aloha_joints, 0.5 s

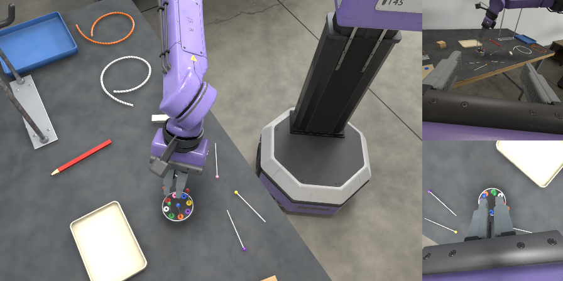R joints 127 70 43 87 70 71 1, 577 -507 141, 34 -13 -93, -11 -99 10, 12. L joints 123 37 38 98 63 -62 69, 520 26 274, 0 -100 -7, -100 0 -1, 94. Torso joints 776. Camera 845 -414 785, -51 -4 -86, -10 100 1
[2.145, 0.652, 0.655, 1.718, 1.096, -1.082, 1.201, 1.00, 2.210, 1.219, 0.743, 1.515, 1.227, 1.247, 0.016, 0.12, 0.776]

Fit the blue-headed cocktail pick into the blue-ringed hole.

[2.145, 0.651, 0.656, 1.717, 1.096, -1.082, 1.202, 1.00, 2.178, 1.145, 0.753, 1.535, 1.144, 1.310, 0.564, 0.12, 0.776]
